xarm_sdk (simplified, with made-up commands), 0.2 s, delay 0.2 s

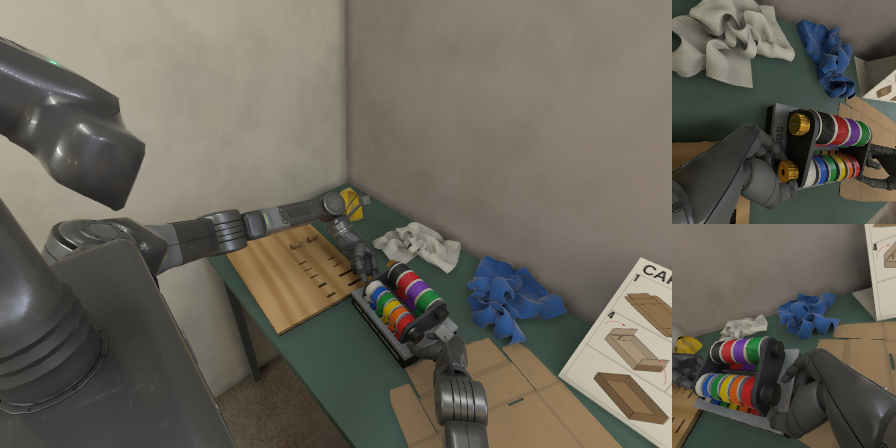R 485 20 76, 3 82 -57, 98 -14 -15, 26, tips 16 18 124, 15 75 125, 6 44 74, -10 40 66, -21 39 59. L 518 230 78, -47 -81 -35, -70 10 71, 15, tips 15 -26 124, 15 -67 125, 6 -45 62, -10 -43 56, -22 -42 51. Base. Camera 71 -235 741, 48 64 -60, 79 -61 -3
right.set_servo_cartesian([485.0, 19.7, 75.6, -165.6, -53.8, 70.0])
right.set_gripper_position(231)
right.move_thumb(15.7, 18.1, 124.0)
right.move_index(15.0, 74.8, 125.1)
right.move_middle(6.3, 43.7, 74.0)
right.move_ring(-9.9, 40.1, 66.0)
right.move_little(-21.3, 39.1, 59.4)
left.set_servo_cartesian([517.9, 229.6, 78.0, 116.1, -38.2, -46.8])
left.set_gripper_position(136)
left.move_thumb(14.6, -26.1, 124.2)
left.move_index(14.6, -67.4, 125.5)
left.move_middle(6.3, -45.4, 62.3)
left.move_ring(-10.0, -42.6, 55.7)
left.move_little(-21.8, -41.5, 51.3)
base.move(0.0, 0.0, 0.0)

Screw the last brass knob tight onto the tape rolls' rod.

right.set_servo_cartesian([483.3, 24.2, 75.9, -196.7, -48.8, 93.6])
right.set_gripper_position(221)
right.move_thumb(15.0, 19.2, 123.9)
right.move_index(14.8, 73.9, 124.8)
right.move_middle(6.3, 43.7, 73.6)
right.move_ring(-9.9, 40.2, 65.4)
right.move_little(-21.2, 39.2, 58.8)
left.set_servo_cartesian([517.7, 229.5, 77.8, 116.1, -38.1, -46.8])
left.set_gripper_position(0)
left.move_thumb(16.3, -46.1, 118.2)
left.move_index(17.7, -47.8, 119.8)
left.move_middle(6.3, -45.5, 62.2)
left.move_ring(-10.1, -42.4, 55.7)
left.move_little(-21.2, -40.7, 51.9)
base.move(0.0, -0.1, 0.0)
